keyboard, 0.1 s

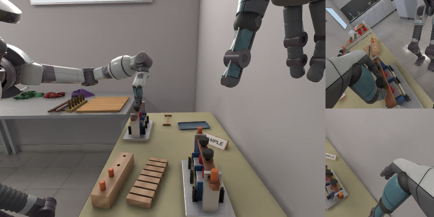R 153 31 247, 0 100 0, 93 0 37, 119, tips 21 -14 152, 30 130 154, 6 130 155. L -143 287 976, 0 100 1, 6 -1 100, 21, tips 22 -30 153, 23 -86 155, 9 -56 78. Base. Camera 461, -1 32 95, 100 2 0

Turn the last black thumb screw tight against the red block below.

L> q10 z3 middle 0 0 1
